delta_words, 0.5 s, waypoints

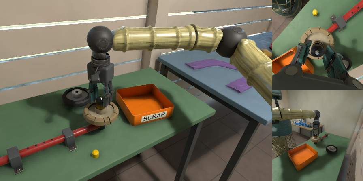R -94 463 642, 0 100 0, -93 0 37, 48. Camera 628, 5 54 84, 100 -9 0

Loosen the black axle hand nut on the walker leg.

R down 1 near 1 cw 59
